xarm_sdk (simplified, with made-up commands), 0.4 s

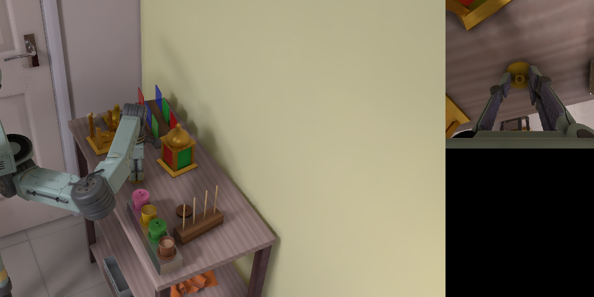R 606 -27 30, -1 0 -100, -32 -95 0, 31. Base. Camera 117 -1295 1288, 42 64 -64, 87 -49 8
arm.set_servo_cartesian([606.2, -26.7, 30.2, 179.9, 0.3, -19.0])
arm.set_gripper_position(221)
base.move(0.0, 0.0, 0.0)

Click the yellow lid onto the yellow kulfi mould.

arm.set_servo_cartesian([606.3, -26.8, 30.4, 179.9, 0.3, -19.0])
arm.set_gripper_position(1)
base.move(0.0, -0.2, 0.0)
